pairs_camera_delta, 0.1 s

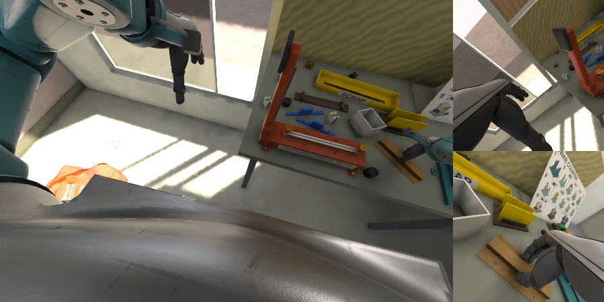R 617 19 585, 0 43 90, 87 -44 21, 29, tips 15 24 125, 24 67 126, 6 69 125. L -77 -155 354, 0 43 90, -24 88 -42, 96, tips 15 12 123, 21 -106 124, 4 -106 125. Base. Camera 1360, 0 -43 -90

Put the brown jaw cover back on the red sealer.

R: position x=+1 y=+3 z=+5 rotation rx=+0.1 ry=+0.1 rz=+0.0 grip=-9 thumb thumb_x=+0 thumb_y=+5 thumb_z=+0 index index_x=+0 index_y=-6 index_z=-1 middle middle_x=+0 middle_y=-5 middle_z=+0 | L: position x=+0 y=+0 z=+0
